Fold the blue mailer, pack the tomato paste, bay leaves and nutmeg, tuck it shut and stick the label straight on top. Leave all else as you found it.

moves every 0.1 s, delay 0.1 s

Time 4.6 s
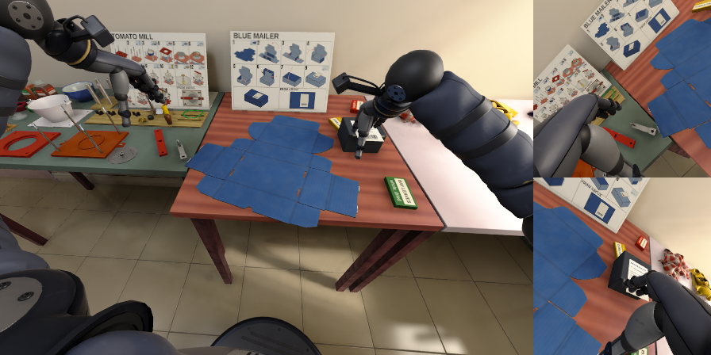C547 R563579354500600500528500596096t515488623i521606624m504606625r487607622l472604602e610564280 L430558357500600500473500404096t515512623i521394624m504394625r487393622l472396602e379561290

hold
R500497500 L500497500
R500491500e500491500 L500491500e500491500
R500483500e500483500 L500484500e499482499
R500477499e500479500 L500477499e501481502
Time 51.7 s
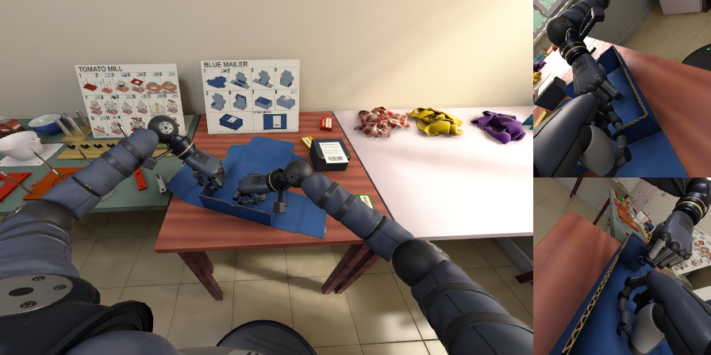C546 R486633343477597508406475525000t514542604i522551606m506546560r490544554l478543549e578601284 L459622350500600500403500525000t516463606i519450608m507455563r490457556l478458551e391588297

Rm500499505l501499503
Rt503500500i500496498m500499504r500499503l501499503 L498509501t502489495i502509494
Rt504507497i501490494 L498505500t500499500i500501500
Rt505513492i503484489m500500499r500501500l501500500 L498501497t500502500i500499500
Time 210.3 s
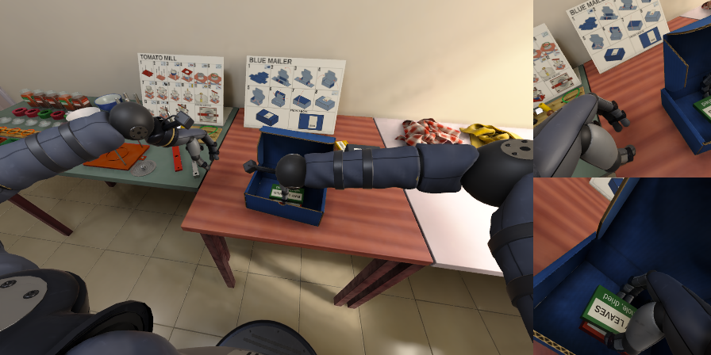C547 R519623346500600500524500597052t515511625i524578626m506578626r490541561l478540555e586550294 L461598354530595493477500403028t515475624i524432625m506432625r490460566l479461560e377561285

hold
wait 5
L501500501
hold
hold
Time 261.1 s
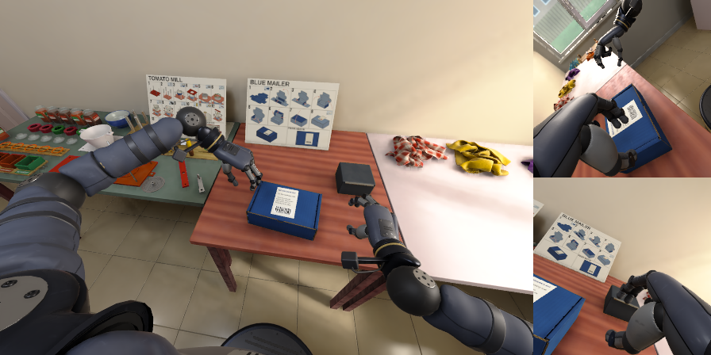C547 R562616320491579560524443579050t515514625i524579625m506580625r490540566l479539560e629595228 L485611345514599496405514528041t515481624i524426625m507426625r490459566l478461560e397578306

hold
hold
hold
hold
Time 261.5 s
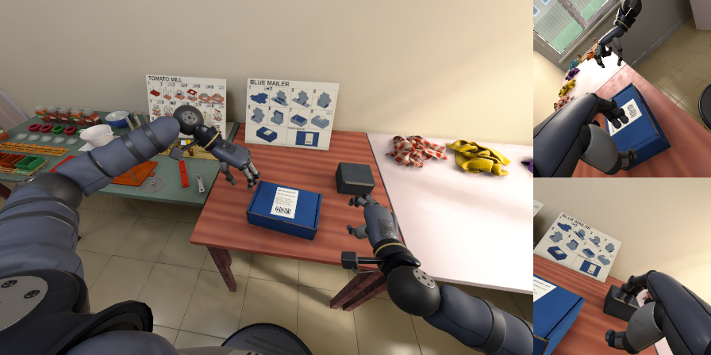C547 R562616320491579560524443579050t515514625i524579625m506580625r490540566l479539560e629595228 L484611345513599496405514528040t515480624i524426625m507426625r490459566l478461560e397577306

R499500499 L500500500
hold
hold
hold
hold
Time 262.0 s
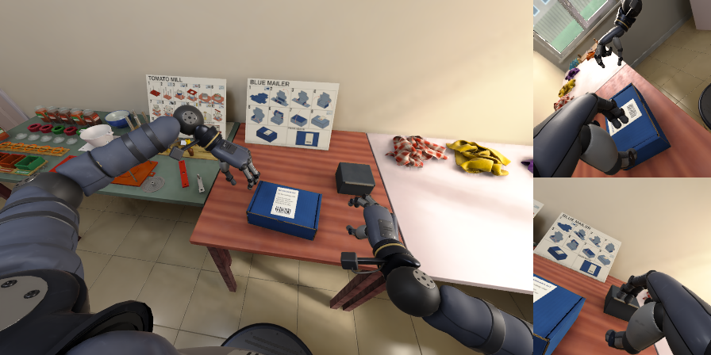C547 R561616320491579560524443579050t515514625i524579625m506580625r490540566l479539560e629595228 L484611345513599496405514528040t515480624i524426625m507426625r490459566l478461560e397577306

hold
hold
hold
hold
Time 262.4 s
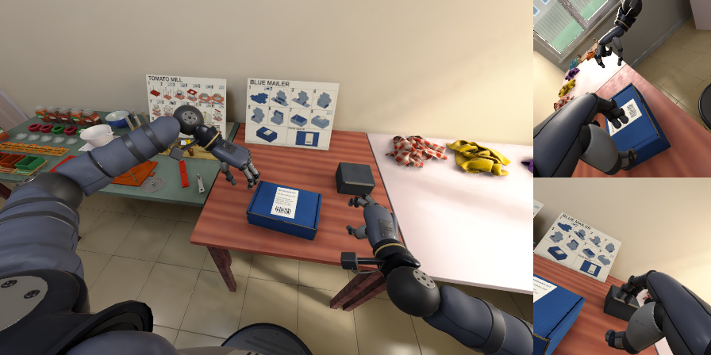C547 R561616320491579560524443579050t515514625i524579625m506580625r490540566l479539560e629595228 L484611345513599496405514528040t515480624i524426625m507426625r490459566l478461560e397577306

hold
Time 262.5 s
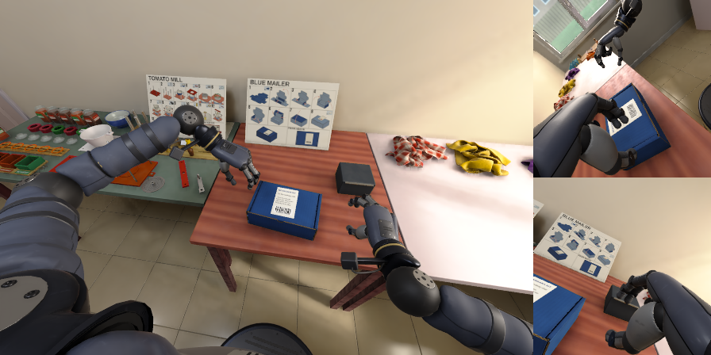C547 R561616320491579560524443579050t515514625i524579625m506580625r490540566l479539560e629595228 L484611345513599496405514528040t515480624i524426625m507426625r490459566l478461560e397577306

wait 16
L500500500
done
